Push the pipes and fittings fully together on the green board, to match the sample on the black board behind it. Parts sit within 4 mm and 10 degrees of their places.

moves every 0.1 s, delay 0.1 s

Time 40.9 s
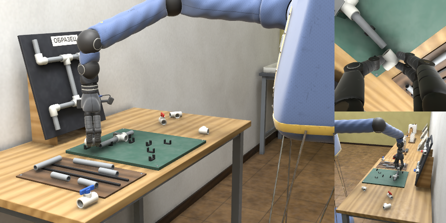C512 R432616655500600500526500403027t500475676i515524678m485524677e509490721

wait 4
R501500499
R502501500499500500500
R503503502498500500500
R503503502498500501500
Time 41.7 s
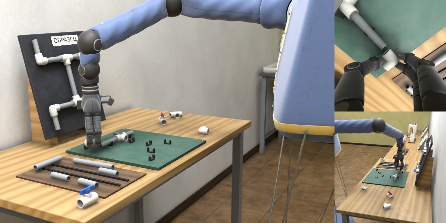C512 R433617656500600499526499403027t500475676i515524678m485524677e510491723

R503503501
R502503501499501500500
R501504500e499504499
R500504500
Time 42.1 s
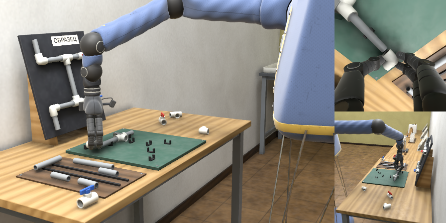C512 R434619657499600497525497403027t500475676i515524678m485524677e511492724

R501503499
R502503500
R502502500
R502500501
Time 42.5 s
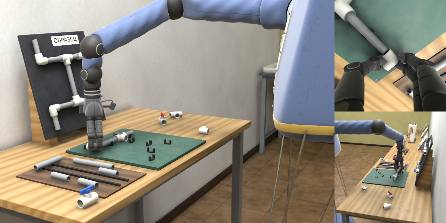C512 R434622657499600497525497403027t500475676i515524678m485524677e511493724

R502499503
R503499504
R503499504
R503499504
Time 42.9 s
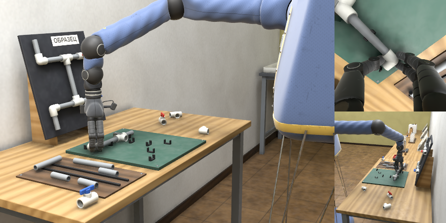C512 R435622659499600497525497403027t500475676i515524678m485524678e512493726

R503499503
R503499503
R502499502
R501499501
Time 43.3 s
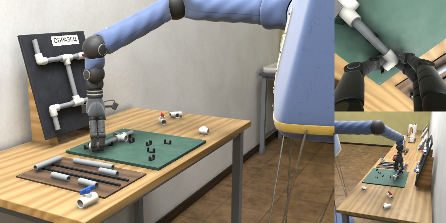C512 R436622660499600497525497403027t500475676i515524678m485524678e513493727

R501499500
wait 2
Rt500510497i500492497m500492498
Rt500503499i500497499m500497499
Rt500499500i500501500m500501500
Rt500498500i500502500m500502500
Rt500497500i500503500m500503500
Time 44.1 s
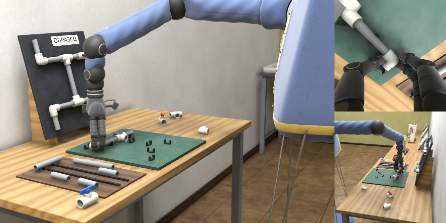C512 R436622661499600497525497403032t500472676i515527678m485527678e513493728

Rt500496500i500504500m500504500
Rt500493500i500507500m500507500
Rm500505500
Rt500494501
Rt500497501i500501500
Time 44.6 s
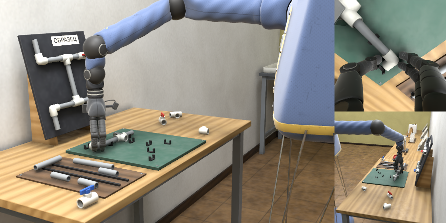C512 R436622661499600497525497403046t500465676i515533678m485533678e513493728

Rt500499500
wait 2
R501491499
R500482497t500500501
R497478486500501500500t500501500
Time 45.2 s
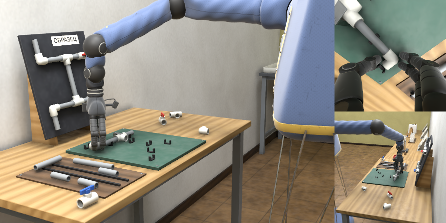C512 R435618661499600497525497403046t500465676i515533678m485533678e513491728

R493480472500504500500t500503500i500496500m500496500e487492479
R488483458501513500500t500505500i500495500m500495500
R484486449501523500500i500495500e476502460
R484491447501529500500t500505500i500495500m500495500e475495453
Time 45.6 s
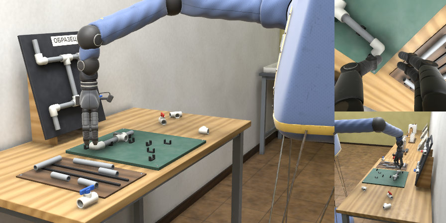C512 R430611644499600498505498400038t500469677i515529678m485529678e506489716

R485494448501531500500t500501500i500501500m500500501e477498453
R485494450501533500500t500504499i500497499m500497499e479498452
R486496452500534500500t500503500i500498500m500498500e481501453
R485497451500533500500t500505499i500496499m500496499e482505451
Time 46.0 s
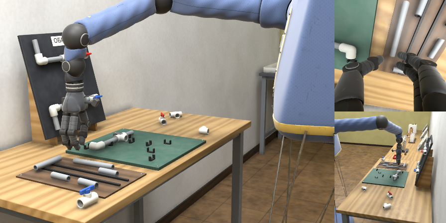C512 R422609623499600499457499410031t500473676i515526677m485526678e496487695

R486500451500532500500t500509497i500492498m500492498e484503449
R486500453501529500500t500502500i500499500m500499500e486506449
R487501456501524500500t500497501i500502501m500502501e488514453
R489504462500518501500t500495502e491516461
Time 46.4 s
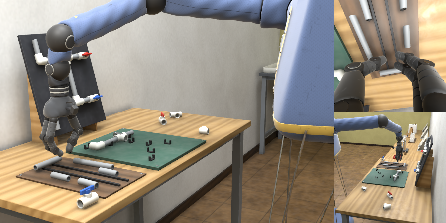C512 R415610602501600501422501437024t500477676i515523677m485523677e489489674

R491506469500513501500e494509466
R494506479500507501500e496502472
R497504487e498498481
R500503494
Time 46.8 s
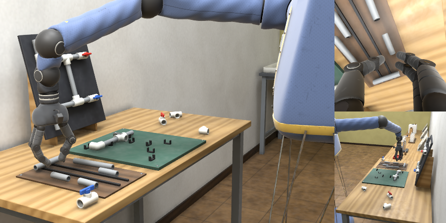C512 R412613593500600501415500447029t500474676i515525678m485525678e487490662

R501502498
hold
hold
R501499499
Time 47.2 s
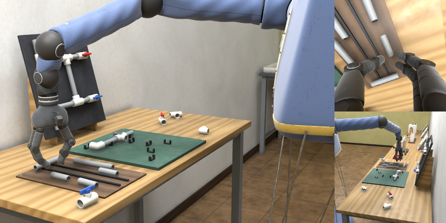C512 R412614592500600500415500447029t500474676i515525678m485525678e487490662

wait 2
R501504499
R502510500
R502515500
R501516500500500500500
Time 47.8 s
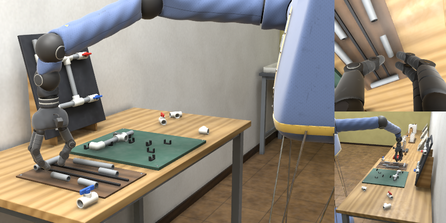C512 R412617592500600500415500447029t500474676i515525678m485525678e487493662

R501514499
R501511498
R501506499500500500500
R501503499t500504500i500497500m500496500
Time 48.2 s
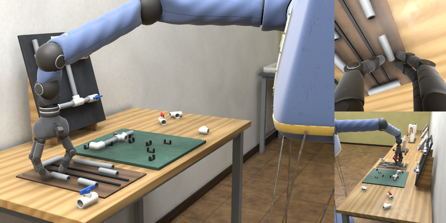C512 R412623592500600500415500447029t500474676i515525678m485525678e487497661

Ri500496500m500495500
Rt500505500i500496500
Rt500505500i500496500m500495500
Ri500496500m500495500
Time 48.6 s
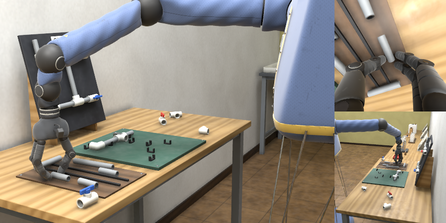C512 R412623592500600500415500447021t500478676i515521678m485521678e487497661

Rt500505500i500496500m500495500
Rt500505500i500496500m500495500
Rt500505500i500496500m500495500
Rt500503498i500498499m500499499
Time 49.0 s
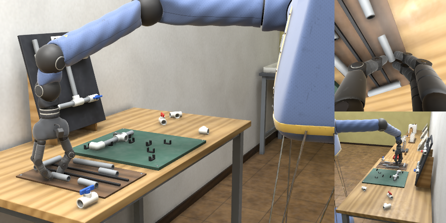C512 R412623592500600500415500447013t500482677i515518678m485515678e487497661

Rt500506497i500495498m500497498
Rt500509495i500492496m500495497
Ri500492497
Rt500509497
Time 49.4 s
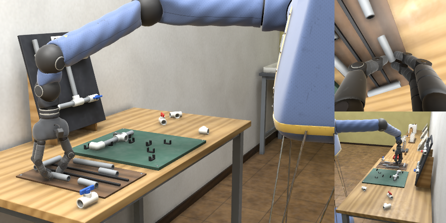C512 R412624592500600500415500447008t500484675i515518677m485511676e487497661

hold
Rt500508498i500491498
R501498499
R501492499
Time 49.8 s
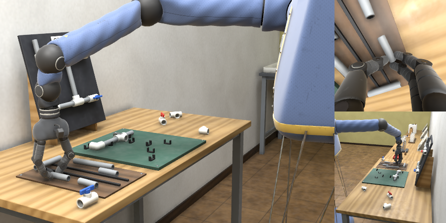C512 R412624592500600500415500447007t500485676i515518678m485509675e487497661

R501484500i500489497m500499500e501489501
R501476509
R502473522
R501475540t500507497i500487495m500499500
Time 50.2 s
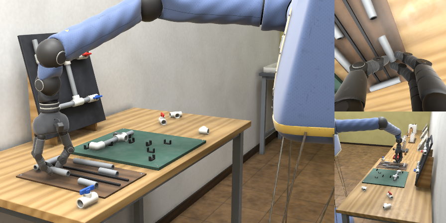C512 R412616595500600500415500447006t500485676i515519679m485508675e488490667

R501481554e508486540
R501486561e510488543
R501490561e511493542
R502495561e512498541
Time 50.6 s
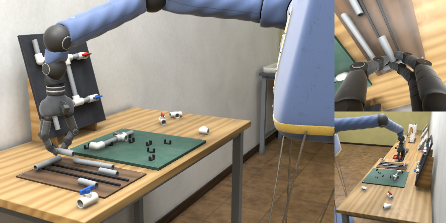C512 R413609619500600500415500447006t500485676i515519678m485508675e493484687

R501496561e513499539
R501499562e514499537
R501501560e513500532
R501504555e512503528
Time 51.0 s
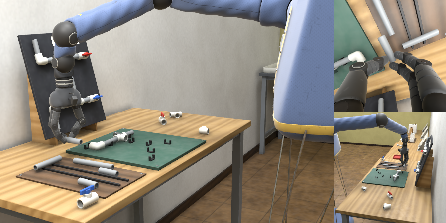C512 R413608647500600500415500447006t500485676i515519678m485508675e501482704

R501507549e510505523
R501509539
R501510530
R501509519500501500500
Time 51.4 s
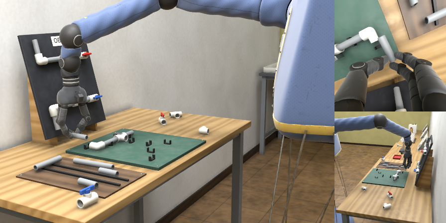C512 R414612668500600500415500447006t500485676i515519678m485508675e505484714

R501507510
R501505502
R501502499
hold
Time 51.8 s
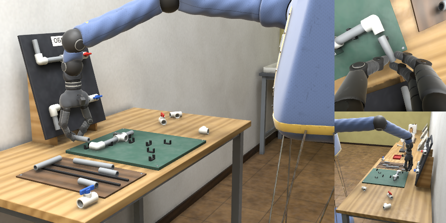C512 R414616672500600500415500448006t500485676i515519678m485508675e506486715

R501499499
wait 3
R502499499
R504501499501501501500
R505502499501501502500
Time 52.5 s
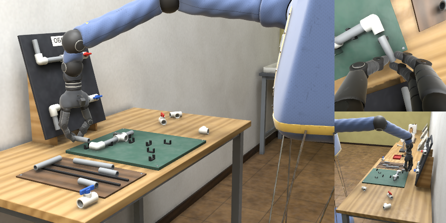C512 R415616672500600500415500448006t500485676i515519678m485508675e506487716

R505503499501501503500
R504503499
R502503499
R501504498
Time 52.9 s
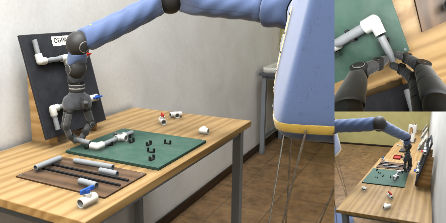C512 R416618672497600501414498449006t500485676i515519678m485508675e507488718

R501504498
R501503498t500506498i500486495m500499500
R502502499
R503500498
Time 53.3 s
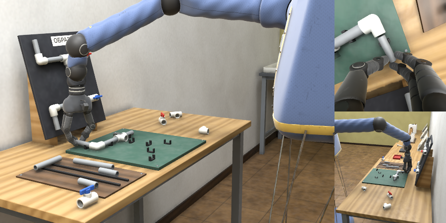C512 R416621672497600501414498449006t500485676i515519678m485508675e507489718

R504499497
R505499496
R506499496500500499500
R506498496e499500498
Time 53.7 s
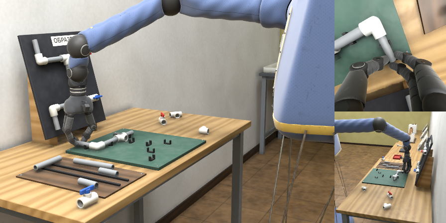C512 R418621671497600501414498449006t500485676i515518678m485507675e507489718

R505498497e499500498
R504498497e499503499
R504499497e499503499
R503499498
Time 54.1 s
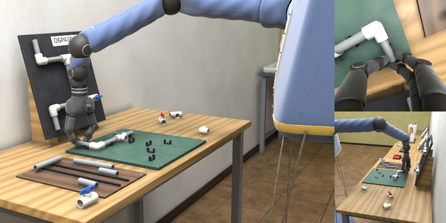C512 R419621670498600501414499449006t500485676i515518678m485507675e508488719

R502499498
hold
hold
Rt500506498i500488495
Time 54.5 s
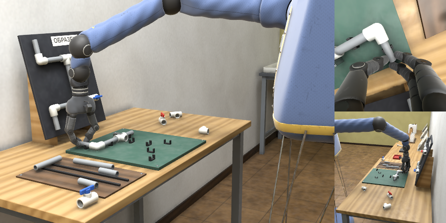C512 R420621670498600501414499449006t500485676i515518678m485507675e508488719

Rt500503499i500495498
Rt500499500i500501500m500501500
Rt500498500i500502500m500502500
Rt500497500i500503500m500504500
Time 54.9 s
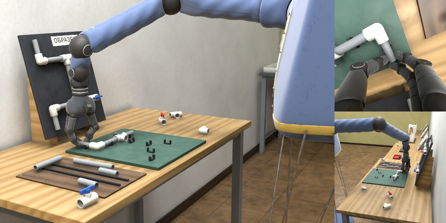C512 R420621670498600501414499449008t500483677i515519678m485508675e508488719

Rt500496500i500504500m500505500
Rt500493500i500506500m500511502
Rt500494500i500503500m500511502
Rm500510502
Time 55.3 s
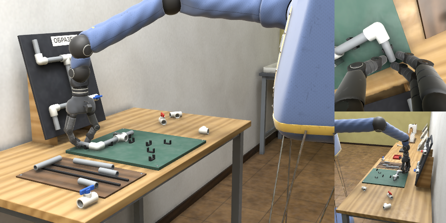C512 R420621670498600501414499449020t500478677i515524678m485515676e508488719

Rt500498500
hold
Ri500499500m500502501
hold
hold
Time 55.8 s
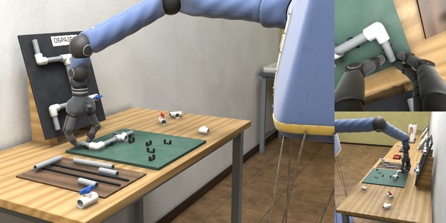C512 R420621670498600501414499449027t500475677i515524678m485524678e508488719

R501490499
R502482497
R505478487500499500500
R510480474500497499500t500498500i500502500m500502500
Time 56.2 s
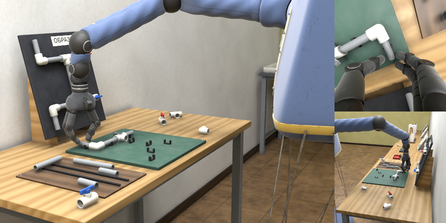C512 R421615667498600501414498448027t500475677i515524678m485524678e508485719

R516482458500490499500e493487484
R519486446500483499500e490487478
R521491442500478499500e489491476
R521495444500477499500e488493473
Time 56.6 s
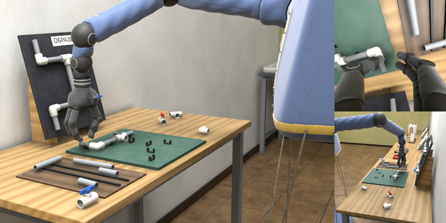C512 R428609646499600500429499430031t500473677i515526678m485526678e505479711

R520498448500479499500e488496473
R518501452500481499500e488500473
R514504460499486499500e490503478
R511506469499491499500
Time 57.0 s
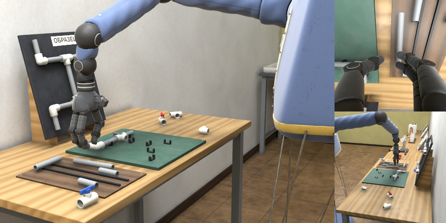C512 R435610625500600500451500413031t500473677i515526678m485526678e500477700

R508506480
R506506487500499500500
R503504494
R501502498
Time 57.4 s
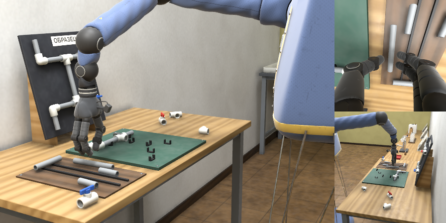C512 R437613619500600500454500411031t500473677i515526678m485526678e498479696

R501500499
hold
hold
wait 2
R500505498
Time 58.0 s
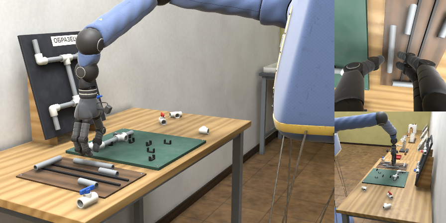C512 R437613619500600500454500411031t500473677i515526678m485526678e498479696

R500511498
R500515498
R500515498
R501514498
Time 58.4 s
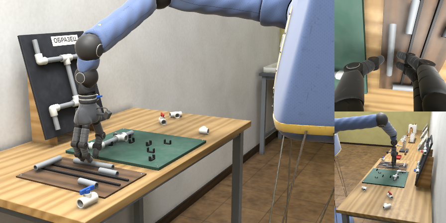C512 R437620619500600500454500411031t500473677i515526678m485526678e496484695

R501510498e497508495
R501506498
R501503499t500504500i500495500m500496500
Rt500512500i500488500m500488500
